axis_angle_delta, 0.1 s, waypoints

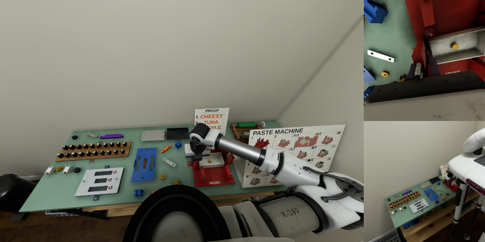R 525 -98 62, 1 0 -100, 0 -100 0, 21. Base. Camera 249 -6 654, 68 -5 -73, -8 -100 0

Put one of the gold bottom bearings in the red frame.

position: 0.0 0.0 0.0; rotation: 0.02 1.00 -0.05 0.4; gripper: 3.1
base: 0.0 0.0 0.0
